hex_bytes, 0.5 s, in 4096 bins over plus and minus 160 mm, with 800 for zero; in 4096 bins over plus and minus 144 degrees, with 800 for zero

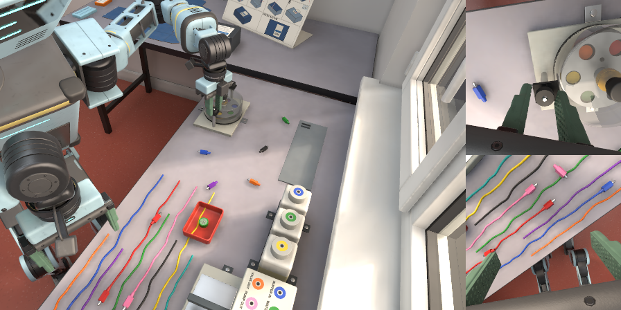R -237 533 270, 0 100 0, -74 0 -67, 110. L -23 643 803, 0 100 0, 67 0 74, 29. Base. Camera 732, 4 73 68, 100 -6 0

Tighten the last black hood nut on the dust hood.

8008008008008008000008198566CA8008007DD5EA800800800
